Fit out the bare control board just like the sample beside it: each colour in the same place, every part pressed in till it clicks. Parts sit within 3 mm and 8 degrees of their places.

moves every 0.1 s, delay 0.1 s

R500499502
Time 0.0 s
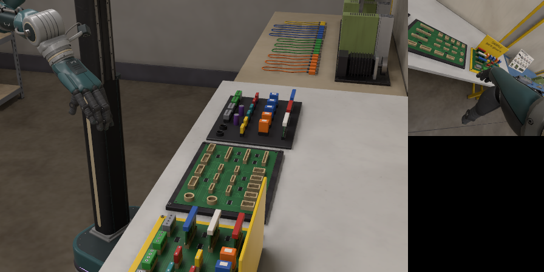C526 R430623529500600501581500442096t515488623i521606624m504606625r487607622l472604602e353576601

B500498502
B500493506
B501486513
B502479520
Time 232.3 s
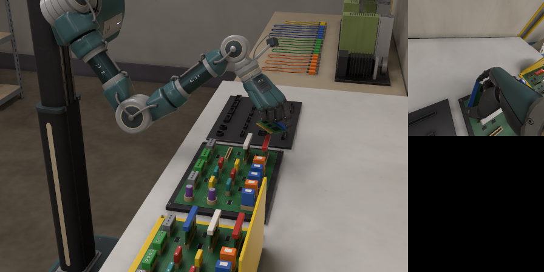C526 R546644568524594524555507417048t514504624i515590625m507545563r490543556l478542551e451643579

R519500501502482496500e503490480
R519500501502481497500
R519500501502481497500t502515500
R520500501502482497500
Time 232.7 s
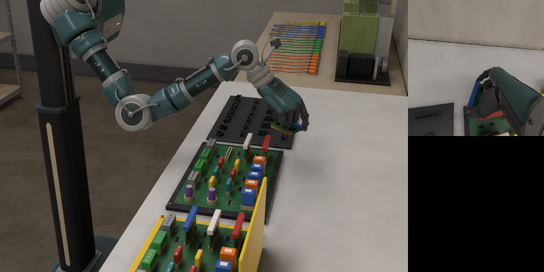C526 R555644568520593532576507435048t515504624i515590625m507545563r490543556l478542551e452638570

R520506501502482496500
R520514501502482496500
R519524501502483496500
R519532501502483497500
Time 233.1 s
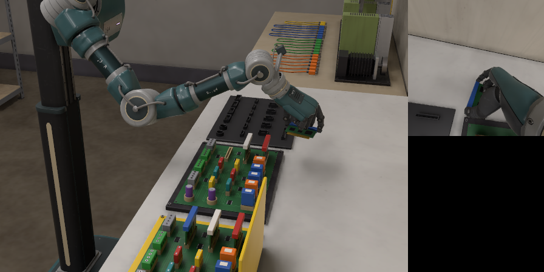C526 R563647569515591539589505456048t516504624i515590625m507545563r490543556l478542551e456633568

R518536502502484497500
R515534502501486497500
R509525502500491498500
R504515502500495499500
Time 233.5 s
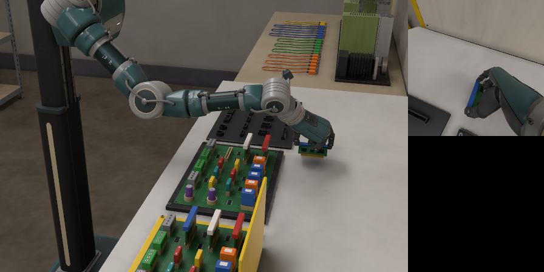C526 R571663569508589545598502480048t516504624i515590625m507545563r490543556l478542551e462628569

R501507501500498499500
hold
hold
hold
R499503502
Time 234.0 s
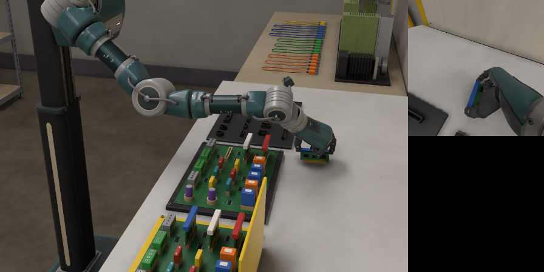C526 R572666569507589545599501483048t516504624i515590625m507545563r490543556l478542551e464627569

R499507501
R499507501t500515500
R499504501
R499503502
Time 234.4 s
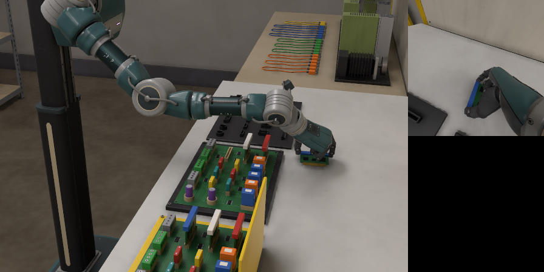C526 R572668569507589545599501483048t516504624i515590625m507545563r490543556l478542551e464627570

R499503502
hold
R499500501
hold
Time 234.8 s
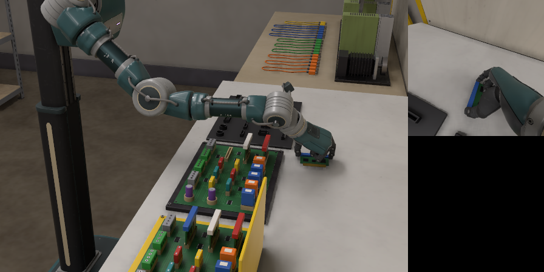C526 R572670569507589545599501483048t515504624i515590625m507545563r490543556l478542551e464627570

hold
Rt500508500i501493500
Rt499500500i499500500
Rt500499500i500501500
Rt500498500i500501500
Rt500498500i500502500
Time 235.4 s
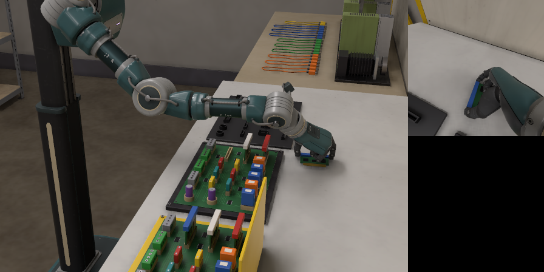C526 R572670569507589545599501483051t516502624i515592625m507545563r490543556l478542551e464627570

Rt500497500i500503500
Rt500493500i500508500m500499504r500498504l500499503
Ri500508500m500499506
Ri500503500m500500506r500498507l501498506
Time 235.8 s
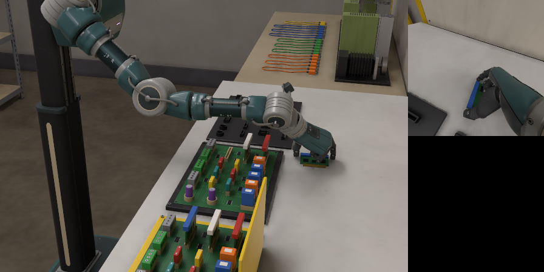C526 R572670569507589545599501483059t516497624i515598625m507544565r490542558l478541552e464627570

Ri500498500m500500506r500499505l500499503
R499498501m500500505r500499504l500500503
R499497501m500499504r500500502l500500502
R499495502496500500500r500500502
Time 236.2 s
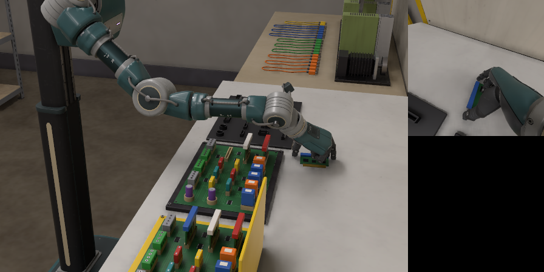C526 R572670569507589545599501483061t516495624i515598625m507544572r490540564l478540557e464627570

R499495504489500502500m500500501r500500502
R499496505485500503500l500500501
R499497505483500503500
R499498505483500503500m500500501
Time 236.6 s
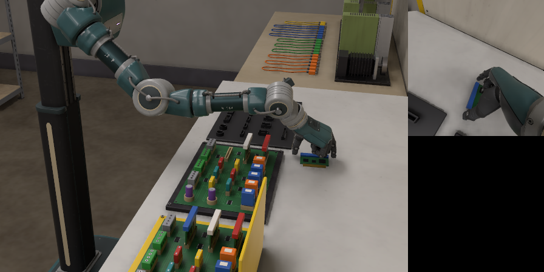C526 R572668569504595530598501483061t516495624i515598625m507544574r490540566l478540558e464627570

R500499505483500503500l501499501
R500498504483500503500
R500499504483500503500
R500499505483500503500
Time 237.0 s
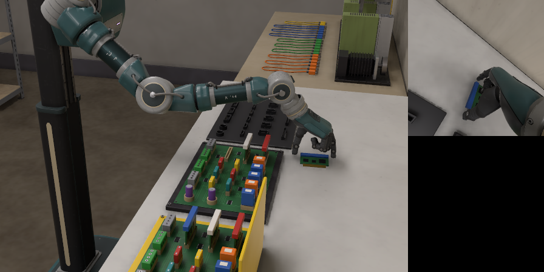C526 R572668570500600505598501482061t516495624i515598625m507544575r490540566l479539559e465627572

R499499505483500503500
R500499505483500503500
R500500504483500503500
R499500504483500503500
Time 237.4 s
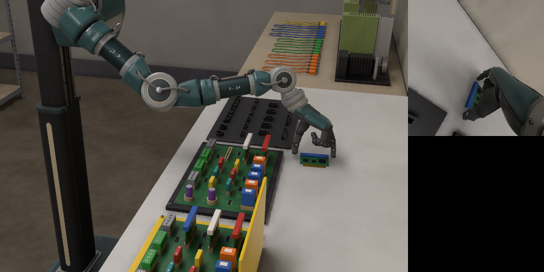C526 R572668570495598480598501482061t516495624i515598625m507544575r490540566l479539559e467626575

R499500505483500503500
R500499504486500502500
hold
hold
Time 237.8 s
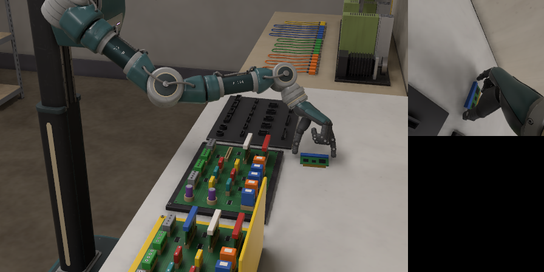C526 R572668571492591459598501482061t516495624i515598625m507544575r490540566l479539559e470624579

hold
hold
R498501501t500504500i500497500
R498503500501500500500t500506500i500495500
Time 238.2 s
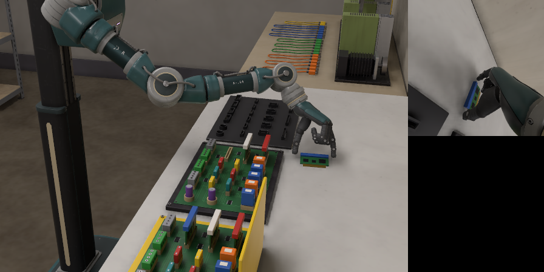C526 R572668570492591459598501482061t516495624i515598625m507544575r490540566l479539559e470624579

R498503500t499506500i500495500
Rt499506500i500495500
R499500501t500506500i500495500
Rt500506500i500495500
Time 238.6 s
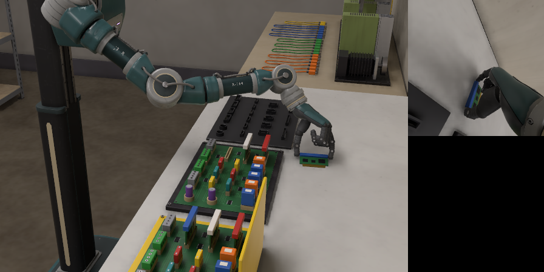C526 R572669570492591460598501482051t515501624i515592625m507544575r490540566l479539559e470625579

Rt500504500i500497500
Rt500509501i500491501m500500498r500500498l500500499
Rt500514501i500485501m500500497r500500497l500500497
Rt501515500i501484500m500500497l501500497
R499498501m500500497r500500497
R499496501t500515500m500500497r500500497l501501498
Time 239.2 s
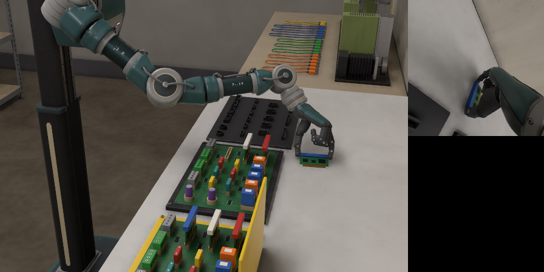C526 R572669570492591460598501482048t515504625i515589626m507544572r490540563l479539557e470625579

R499493501t500516500m500500497l500500498
R498491502m500500497r500500497l500500498
R498488503501502498500m500500497l500500498
R497483504502504496500m500500497r500501497l500501498
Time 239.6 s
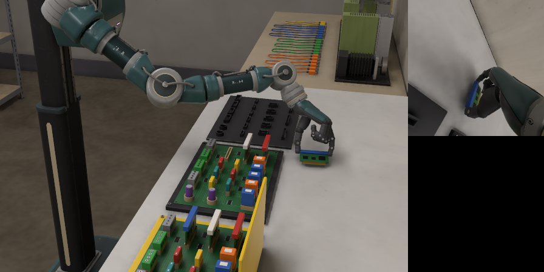C526 R572666570492591460598500482048t515504624i515589625m507544568r491540560l479539554e470625579

R495472506504507493500
R493463508506510490500m500500497l500501498
R492465509507512488500r499501499
R492473510508512488500e495506499
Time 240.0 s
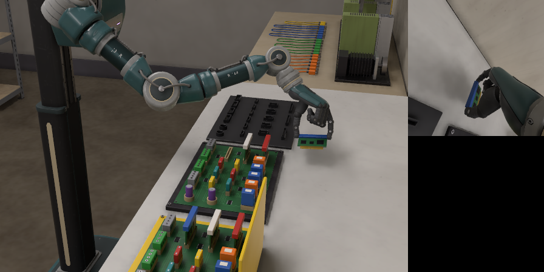C526 R570654573499595468595490470048t515504624i515589625m507544564r491541558l479541552e468626577

R493485511508512488500t501516500m500501499r499501499l500501499e493508501
R493494510508512488500
R492499511508512488500e491512505
R492499511507513488500r500502499e491509499
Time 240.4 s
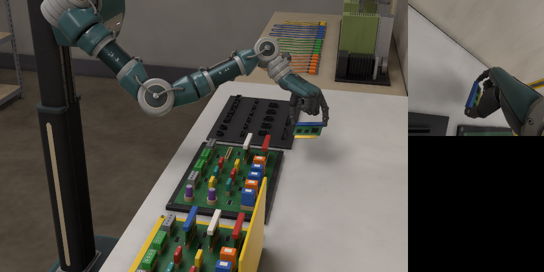C526 R568649577513597479584478451048t515504624i515589625m507545563r490542556l478542551e464631578

R492500511507513488500e492508500
R492500511508512488500e492508500
R492500512508512487500e492507499
R492500511508512487500
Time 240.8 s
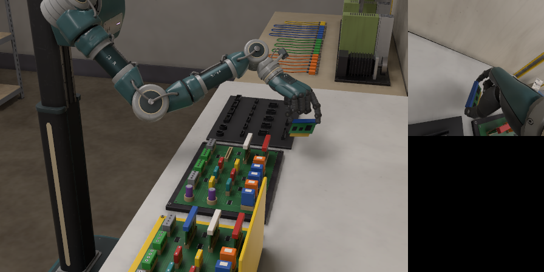C526 R565649581525596485571471435048t515504624i515589625m507545563r490543556l478542551e460635578

R492500510508512488500
R492500511508512488500e494508507
R493500512507512488500e496504502
R493501511507512488500e495505506
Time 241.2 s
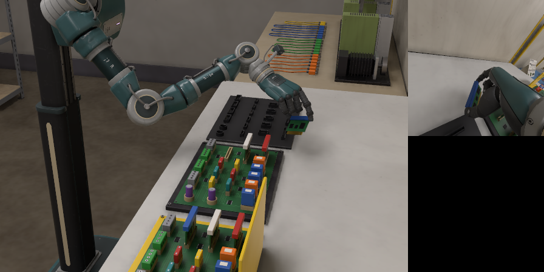C526 R563649587543590491549468419048t515504624i515589625m507545563r490543556l478542551e456639580

R492501511508512488500e494509513
R492501512508512488500e493510516
R492500512508513487500e494508516
R492500512508513487500
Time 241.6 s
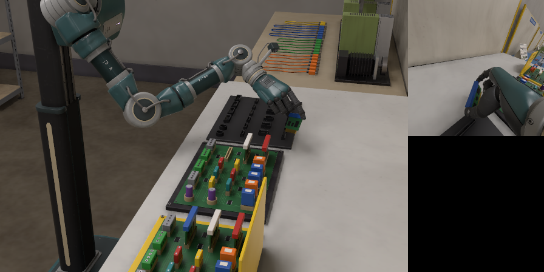C526 R560649591557582492527471408048t515504624i515589625m507545563r490543556l478542551e453643584

R492501512507512488500
R493501512507512488500
R493502512508512488500e498504515
R493501512508512488500e501501507
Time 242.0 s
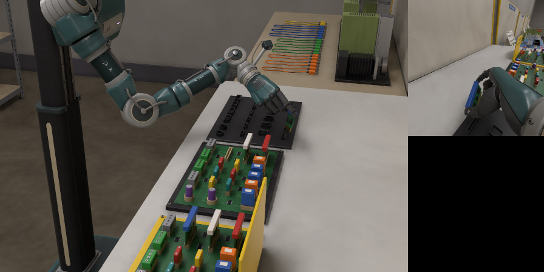C526 R558649596570571489505479402048t515504624i515589625m507545563r490543556l478542551e451646592

R493501512508512487500e503499505
R493501512507512487500e505497503
R493503512507511489500e506496502
R494504510506510490500e506496502
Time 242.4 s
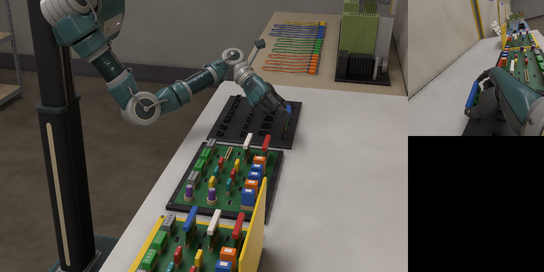C526 R555649600580558482484492402048t515504624i515589625m507545563r490543556l478542551e451646594

R496507507505507493500e505497501
R498509504503504497500e503498500
Re501499499
R499501502
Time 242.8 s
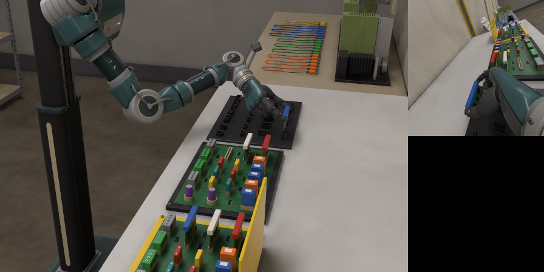C526 R554652602582552478475499403048t515504624i515589625m507545563r490543556l478542551e453645595

hold
hold
R499502501501499498500
R499504501502499497500
R499504501
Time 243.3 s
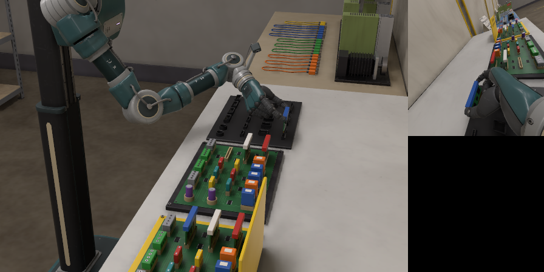C526 R554653603583551479476501403048t515504624i515589625m507545563r490543556l478542551e453645595

R499503501
R499503501
R499502501
R499502501
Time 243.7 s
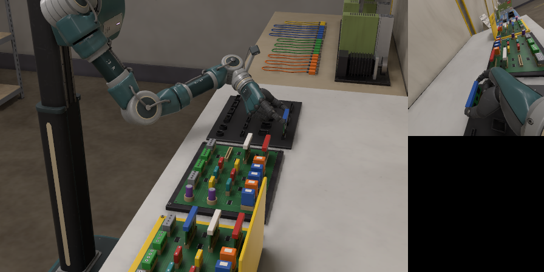C526 R554654603584551480476502403048t515504624i515589625m507545563r490543556l478542551e452646595

R499502501
R499502501
hold
R500501501
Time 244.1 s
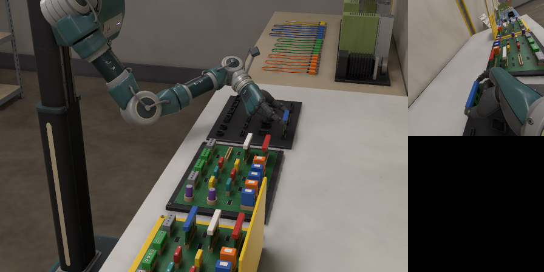C526 R554656603584551480476502403048t515504624i515589625m507545563r490543556l478542551e451646595

hold
hold
R499499501t502516500
hold
R499501501
